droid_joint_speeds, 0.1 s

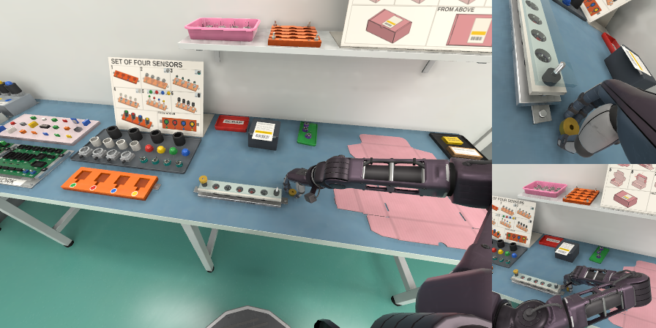R joints 96 72 -123 118 52 -33 42, 452 -242 13, 0 0 -100, 91 41 0, 20, tips 13 22 105, 20 53 106, 5 56 106, -8 35 47, -18 35 43. Torso joints 599. Base. Head -12 46. Camera 129 -20 521, 68 -14 -72, -21 -98 0

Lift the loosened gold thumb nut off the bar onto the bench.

[0.00, 0.00, 0.00, 0.00, 0.00, 0.00, 0.00, 0.56, -0.001, -0.056, 0.001, 0.001, 0.085, -0.007, 0.000, 0.057, 0.002, 0.001, 0.002, 0.011, -0.003, -0.010, 0.010, 0.000, 0.000, 0.000, 0.00, 0.00, 0.00]
